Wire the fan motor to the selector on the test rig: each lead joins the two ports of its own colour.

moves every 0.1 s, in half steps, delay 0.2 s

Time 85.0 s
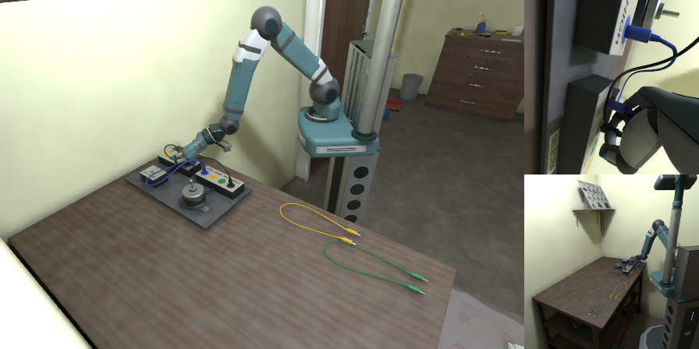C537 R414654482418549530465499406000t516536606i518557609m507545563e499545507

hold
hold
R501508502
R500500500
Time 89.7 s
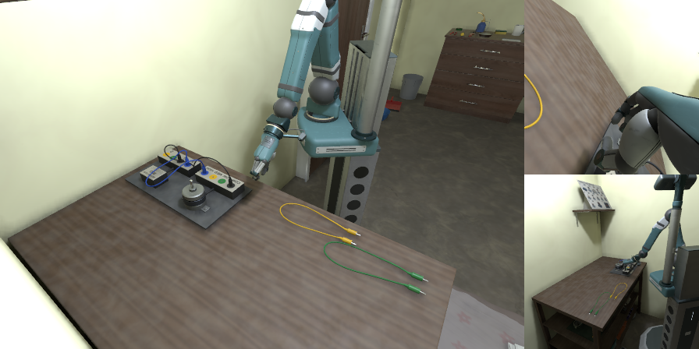C537 R496645436477596487460478411014t517527606i517567608m506544574e541525509

R610538433495498467500
R610536433497500466500
R612536433500502467500
R612534433502502468500
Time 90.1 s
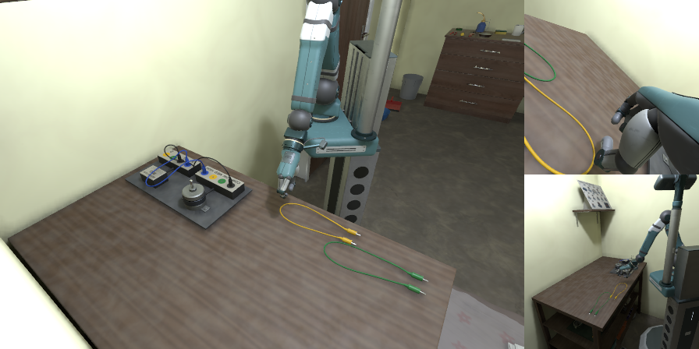C537 R518653424500599483456485411014t517527606i517567608m506544574e542527499

R598528441502502472500
R581520452502504477500
R559510467503504483500
R539506479502502490500
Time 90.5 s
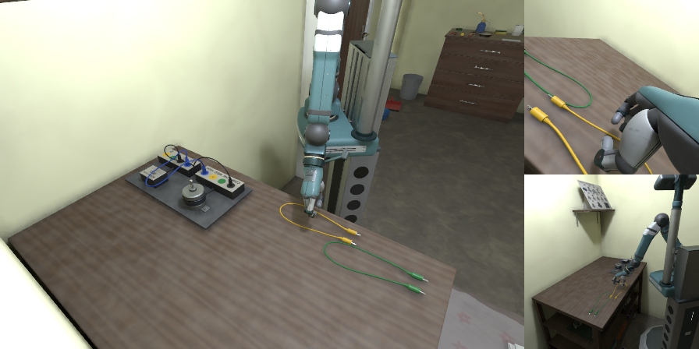C537 R539659411520597484453496412014t517527606i517567608m506544574e546532488

R522502490500500496500
hold
R504500498
hold
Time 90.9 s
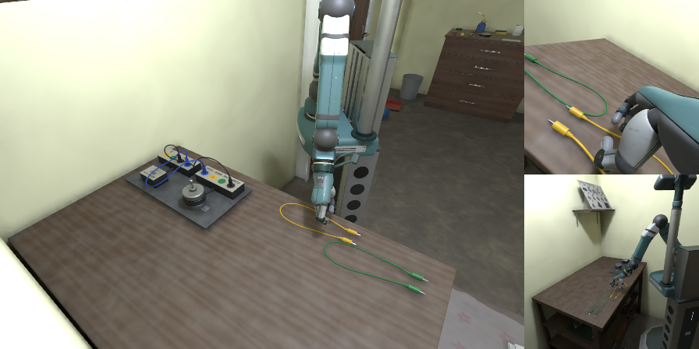C537 R546660407526595485451500413014t517527606i517567608m506544574e548534484

hold
R514504498496502495500
R532512493486506489500
R552520488479508484500
R562524486474510479500
